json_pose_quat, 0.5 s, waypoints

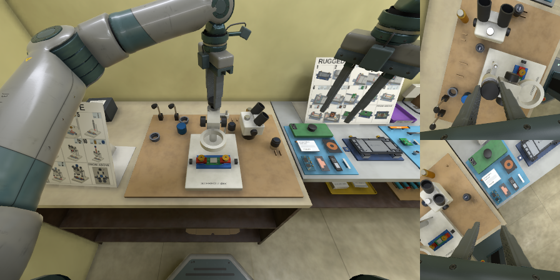R 467 -324 300, 0 0 -100, -71 -71 0, 47. L 612 -15 233, 0 0 -100, -90 -44 0, 40. Base. Head 0 48. Camera 135 -2 562, 67 0 -74, 0 -100 0
{"right": {"position": [0.467, -0.324, 0.300], "rotation": [0.001, -0.924, 0.383, -0.001], "gripper": 0.047}, "left": {"position": [0.612, -0.015, 0.233], "rotation": [0.001, 0.847, -0.531, 0.001], "gripper": 0.040}, "base": [0.000, 0.000, 0.000], "head": [0.001, 0.835]}

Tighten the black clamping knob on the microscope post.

{"right": {"position": [0.466, -0.324, 0.300], "rotation": [0.001, -0.924, 0.383, -0.002]}, "left": {"position": [0.611, -0.014, 0.233], "rotation": [0.000, 0.915, -0.404, 0.000], "gripper": 0.051}, "head": [-0.002, 0.834]}
